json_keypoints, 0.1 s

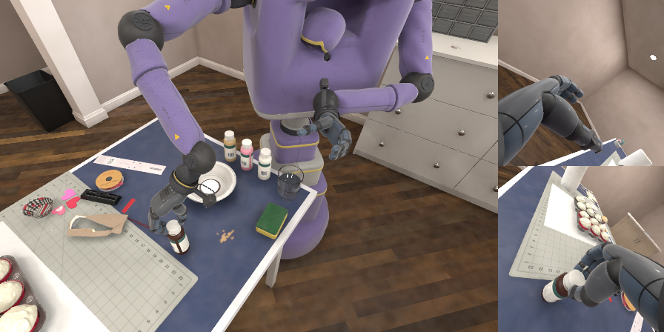R 507 -478 124, 0 -1 -100, 26 -97 1, 24, tips 17 19 106, 26 58 107, 7 58 106. L 459 -121 305, 56 -82 5, -83 -56 2, 76, tips 17 6 106, 26 -86 107, 7 -86 107. Camera 870 -346 689, -68 11 -72, 16 99 1
{"right": {"points": [507.0, -477.0, 244.2, 501.4, -457.0, 124.0, 512.6, -499.1, 124.4], "thumb": [16.8, 19.1, 105.7], "index": [26.3, 58.3, 106.5], "middle": [7.2, 58.2, 106.5]}, "left": {"points": [391.1, -21.9, 299.8, 419.1, -147.9, 306.2, 498.5, -93.6, 304.3], "thumb": [16.7, 5.6, 105.8], "index": [26.3, -86.2, 106.7], "middle": [7.2, -86.2, 106.7]}}

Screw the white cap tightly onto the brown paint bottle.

{"right": {"points": [508.0, -475.6, 236.0, 504.1, -463.6, 115.8, 511.5, -491.4, 116.2], "thumb": [24.7, 51.3, 92.9], "index": [26.3, 37.7, 96.9], "middle": [7.2, 46.8, 102.4]}, "left": {"points": [391.2, -21.6, 299.7, 419.3, -147.6, 306.2, 498.5, -93.4, 304.3], "thumb": [16.8, 5.7, 105.9], "index": [26.3, -86.4, 106.6], "middle": [7.2, -85.6, 106.1]}}
